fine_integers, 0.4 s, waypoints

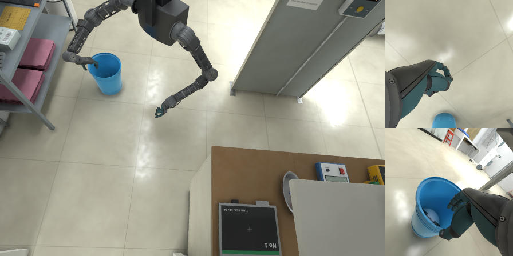R 443 -337 351, -3 1 -100, -95 30 3, 60, tips 15 9 124, 21 84 126, 4 84 125, -13 85 122. L 397 269 279, 50 -76 -41, 24 -33 91, 0, tips 33 -78 94, 29 -110 121, 6 -40 64, -10 -37 59. Base. Camera 1052 850 1910, -41 -14 -90, -59 79 15
44334,-33675,35095,18434,-25231,-370,6020,1485,918,12426,2093,8430,12565,398,8446,12525,-1252,8496,12167,39747,26912,27933,19251,5907,3549,0,3307,-7821,9438,2853,-10986,12113,551,-3979,6383,-1020,-3746,5910,0,0,0

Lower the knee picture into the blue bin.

45548,-34130,27118,18784,-24526,-1098,6008,1501,914,12422,2095,8451,12565,317,8447,12525,-1255,8477,12166,39729,26975,27948,19256,5902,3543,0,3243,-7860,9454,2860,-10990,12110,549,-3945,6401,-1022,-3742,5916,1,2,0
